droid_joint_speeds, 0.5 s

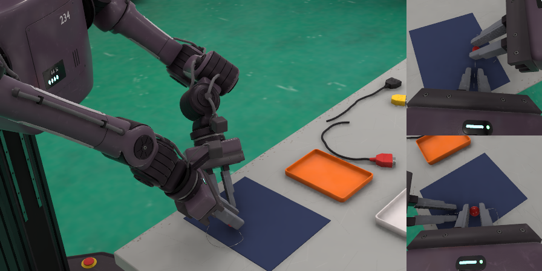R joints -58 142 33 117 -14 -14 -60, 532 -96 28, 51 40 -76, 61 -79 0, 22. L joints 39 23 -47 106 -67 -44 -102, 498 -52 18, 41 -50 -77, -77 -63 0, 14. Torso joints 621. Base. Camera 865 -905 761, -36 77 -53, 92 38 -7

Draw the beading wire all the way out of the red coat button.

[0.00, 0.00, 0.00, 0.00, 0.00, 0.00, 0.00, 0.87, -0.01, 0.02, 0.01, 0.02, -0.01, 0.00, 0.01, 1.00, 0.000, 0.000, 0.000, 0.000]
